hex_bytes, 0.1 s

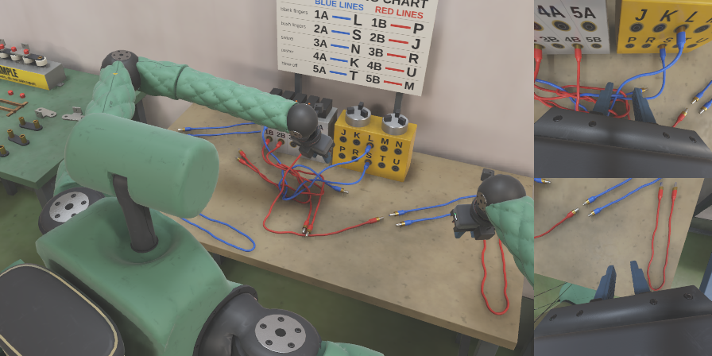R 428 900 852, -1 91 41, 100 0 3, 27. L 126 956 1222, 31 87 39, 78 1 -62, 34. Base. Camera 1076, -2 65 76, 100 3 0

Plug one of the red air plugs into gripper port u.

7FE7FD7FB800800800C1D7BF9868207857E88D5B04800800800
